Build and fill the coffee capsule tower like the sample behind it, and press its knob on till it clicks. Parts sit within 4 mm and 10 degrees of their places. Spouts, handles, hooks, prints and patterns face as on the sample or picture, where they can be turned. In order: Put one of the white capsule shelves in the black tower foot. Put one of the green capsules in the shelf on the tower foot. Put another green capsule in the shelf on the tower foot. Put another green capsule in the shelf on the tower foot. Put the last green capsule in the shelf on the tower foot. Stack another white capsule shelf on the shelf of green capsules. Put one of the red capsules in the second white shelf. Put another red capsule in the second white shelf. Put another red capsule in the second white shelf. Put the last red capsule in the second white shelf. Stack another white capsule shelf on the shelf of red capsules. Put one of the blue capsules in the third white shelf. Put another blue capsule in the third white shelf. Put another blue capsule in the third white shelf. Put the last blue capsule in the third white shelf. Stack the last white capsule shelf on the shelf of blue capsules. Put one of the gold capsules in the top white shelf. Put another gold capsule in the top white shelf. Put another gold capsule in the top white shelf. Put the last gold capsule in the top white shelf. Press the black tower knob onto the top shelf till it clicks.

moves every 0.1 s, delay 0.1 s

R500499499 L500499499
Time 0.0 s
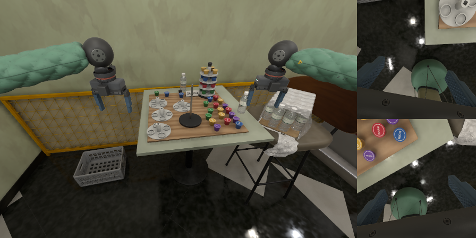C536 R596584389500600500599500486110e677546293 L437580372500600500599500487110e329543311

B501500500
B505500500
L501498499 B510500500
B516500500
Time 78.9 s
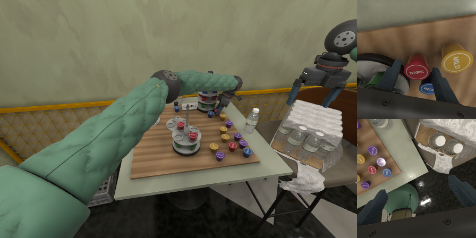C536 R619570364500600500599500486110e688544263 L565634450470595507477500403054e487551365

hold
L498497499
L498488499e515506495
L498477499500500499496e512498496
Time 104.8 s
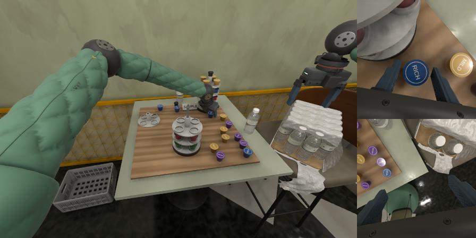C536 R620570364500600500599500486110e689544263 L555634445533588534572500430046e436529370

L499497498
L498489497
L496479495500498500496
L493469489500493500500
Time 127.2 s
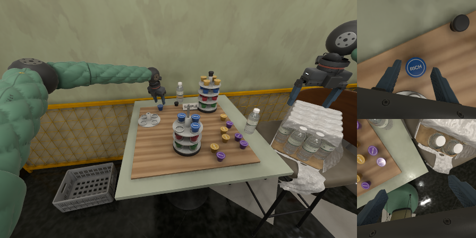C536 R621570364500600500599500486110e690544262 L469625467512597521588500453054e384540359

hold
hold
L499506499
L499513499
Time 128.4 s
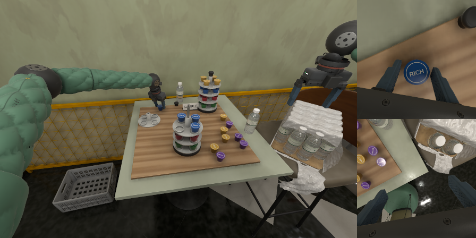C536 R621570364500600500599500486110e690544262 L468634467512597521588500453054e384545360

hold
hold
L499497499500500500496
L500488497e507498503
L502477492e504491501
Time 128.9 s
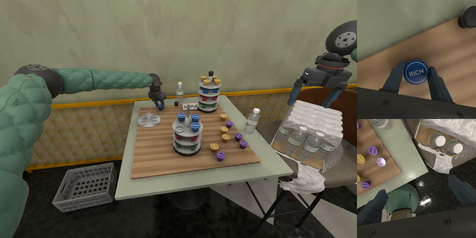C536 R621570364500600500599500486110e690544262 L468634467512597521588500453041e384545360

L504468483500501500500e498485497
L506464473500502500500
L506464463500502500500
L507467455500502500500
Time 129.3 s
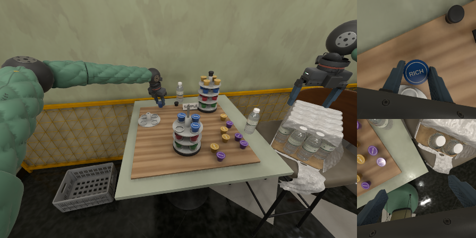C536 R621569364500600500599500486110e690544262 L470623461512597521587500452041e381537357

L506471450500503500500e482484487
L507473447499503500500e483485487
L506475445499503500500e484486487
L507476445499503500500e485488487
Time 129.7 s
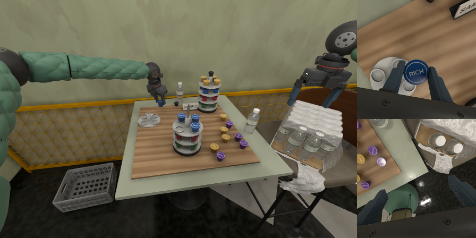C536 R621570364500600500599500486110e690544263 L474611442512597522586501449041e371530350

L509477445e487488488
L512479445499503500500e491490491
L515481445499503500500e494491493
L516483446499503500500e497491495
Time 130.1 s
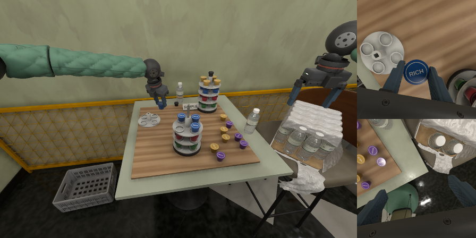C536 R621570364500600500599500486110e690544263 L478602419513597521584501445041e364523344

L520486445499503499500e501491498
L522487446500503500500e505490501
L525490447500503500500e509491504
L526491449e515491507
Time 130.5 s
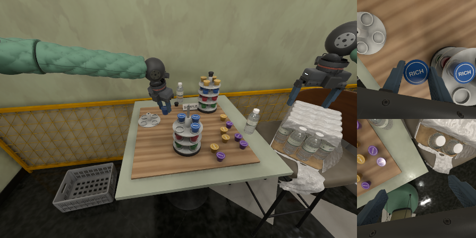C536 R621570364500600500599500486110e690544263 L486596398514597520581500442041e362519341

L526493452499502500500e518491509
L524494457499503500500e518493510
L520496467e518495510
L515498478e515497509
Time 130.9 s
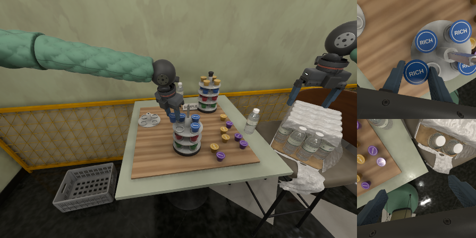C536 R621570365500600500599500486110e690544263 L497593378514597520580501439041e368514343

L511504490e512500509
L507508498
L503507501
hold
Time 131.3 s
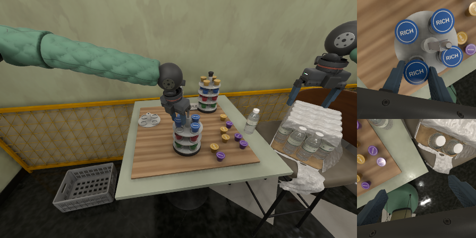C536 R621570365500600500599500486110e690544263 L502595373514597519579500439041e372513346

hold
hold
hold
L499503499
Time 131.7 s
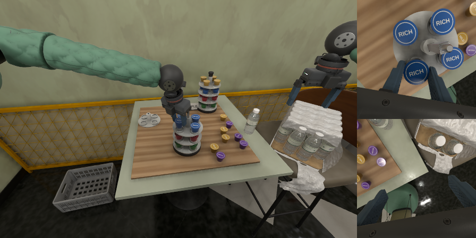C536 R621570365500600500599500486110e690544263 L502596373515597519579500439041e372513346

L499507498
L499509498
L499508498
L499506499
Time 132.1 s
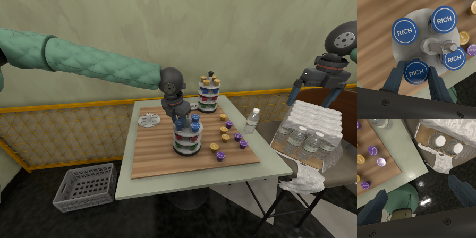C536 R621570365500600500599500486110e690544263 L502599373514597519579500439041e373514347

L499503499500500500513
L499501499
hold
hold
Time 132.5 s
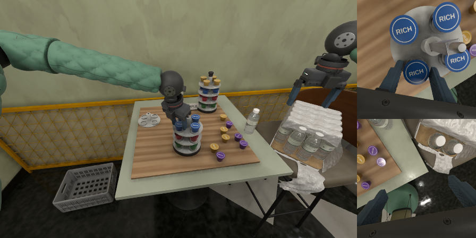C536 R621570365500600500599500486110e690544263 L502601373514597519579500439054e373516347

L499497499
L499489499
L498480498500501499500
L496477499500502500500e497494496
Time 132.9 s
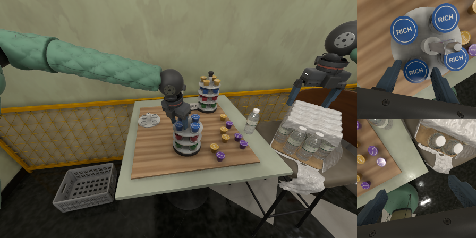C536 R621570365500600500599500486110e690544263 L502598373514597519579500439054e373515347

L492481501499504500500e495495495
L486489510499508501500
L479495522498511502490
L472501532498515503500
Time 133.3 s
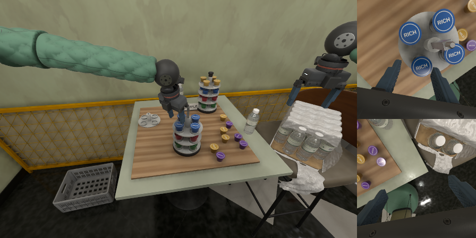C536 R621570365500600500599500486110e690544263 L498593376515597517574500432054e369513344

L469504538497518503500
L467508540497520503500e490518499
L469509540498520503500e495515501
L470513539499519504500e498516504
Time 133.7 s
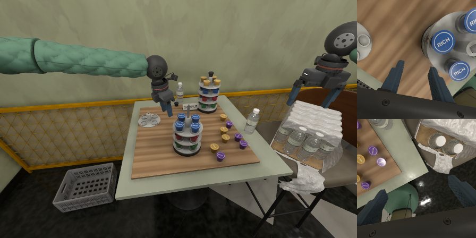C536 R621570365500600500599500486110e690544263 L486595391514599508554499416044e362520341

L470515538499519504500e501517506
L470518539499519504500e504517508
L471521537499519504500e505518509
L471522536500519505500e509515511
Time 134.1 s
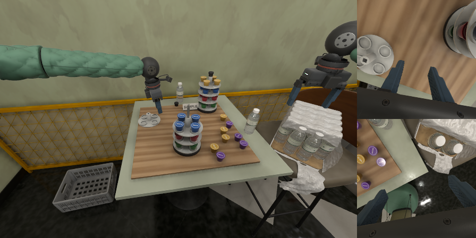C536 R621570364500600500599500486110e690544263 L474602407511599503530499404044e361525342

L471524536500520505500e510517512
L472524536500520505500e511516512
L472526536500520504500e513516513
L474524533501518504500
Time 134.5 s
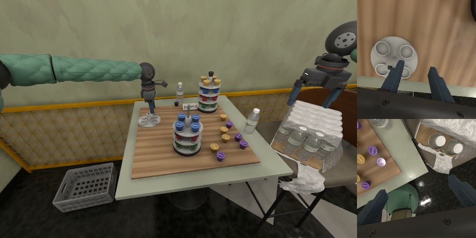C536 R621570364500600500599500486110e690544263 L463612422504600499502499400044e362531345

L476522529501515503500
L482517521501510502500
L487512514501506502500
L493505507
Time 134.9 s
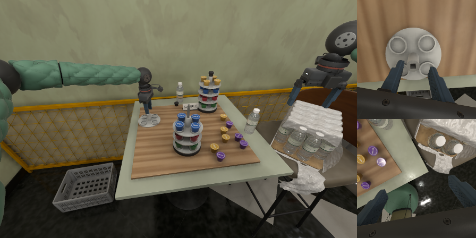C536 R621570364500600500599500486110e690544263 L455621433501600499483499401044e365536347

hold
hold
hold
hold
L499505499
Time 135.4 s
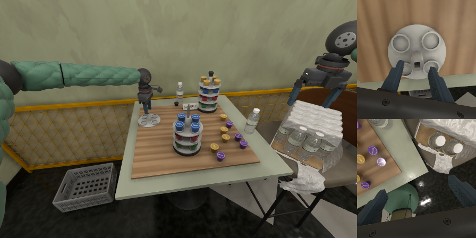C536 R621570364500600500599500486110e690544263 L454622435500600500482500402044e365537348

L499510499
L499514498
L499513499e507508506
L499514499e507508506
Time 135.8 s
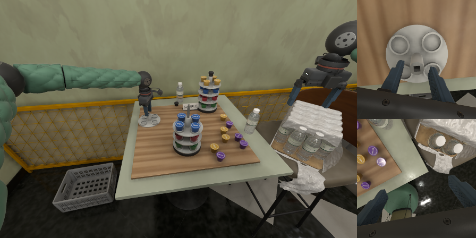C536 R621570364500600500599500486110e690544263 L454626434500600500482500402044e365539348

L499513499e507509506
L499510499e506508505
L499506499e507505505
Le506503504
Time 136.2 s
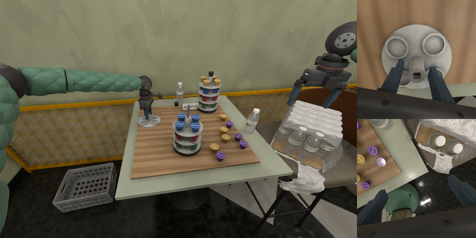C536 R621570364500600500599500486110e690544263 L453632434500600500482500402044e366541349

hold
hold
L499499499500500500478
hold
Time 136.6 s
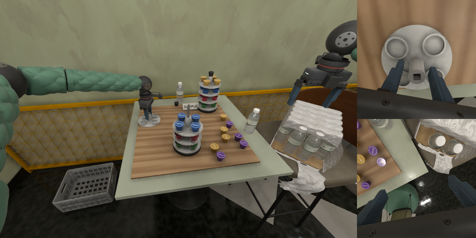C536 R621569364500600500599500486110e690544263 L453632434500600500482500402044e366540349

hold
hold
L500493498
L501483497500500499495
L506469493500501499500
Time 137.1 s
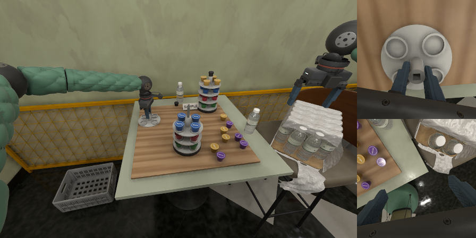C536 R621569364500600500599500486110e690544263 L454631434500600500482500402025e366540349

L511456488500502500500e504484500
L518450482500504500500e506478500
L522448478500505500500
L525452475500505500500
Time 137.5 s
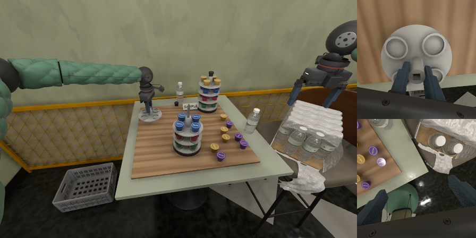C536 R621569364500600500599500486110e690544262 L458616430500600500479500402025e365533347

L527453474500505500500
L527454473500505500500e512480503
L527454472499505500500e513479503
L527453472500505500500e514479503
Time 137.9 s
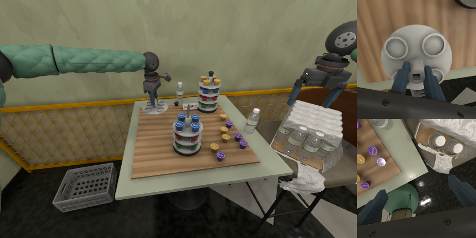C536 R621570364500600500599500486110e690544263 L469598420500600500472500404025e367525346

L526454472500505500500e515481503
L527454473500505500500e516480503
L528455472499505499500e518480504
L530459470499505499500e520481505
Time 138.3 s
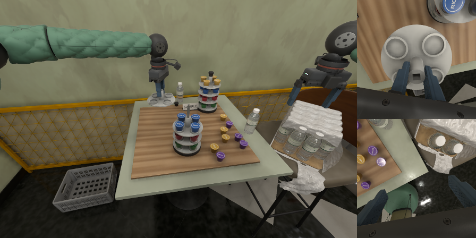C536 R621570364500600500599500486110e690544263 L480579409500600501465500406025e371515346

L533464467500505500500e522483506
L536475464500505500500e525486508
L539487461500505500500e527488510
L538497462500505500500e528493512
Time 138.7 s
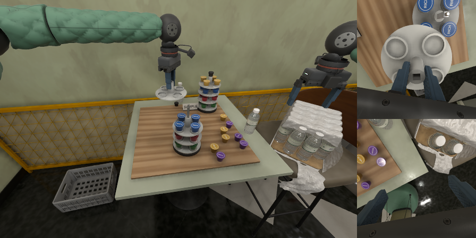C536 R621570364500600500599500486110e690544263 L494565396500600500459500409025e378506346

L535504465500504500500e527497513
L527507472e523501512
L518508481499501499500e517502509
L508506489
